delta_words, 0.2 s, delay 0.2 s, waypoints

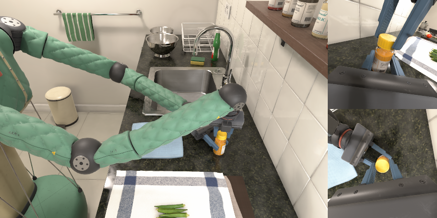R 218 590 643, 5 97 26, 98 0 -17, 38. L 220 646 641, 55 17 -82, -83 0 -55, 41. Camera 1603, 0 59 81, 100 1 0

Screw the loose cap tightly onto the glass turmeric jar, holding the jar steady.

R down 2 cw 19 close 7 L down 2 tipaway 0 close 9
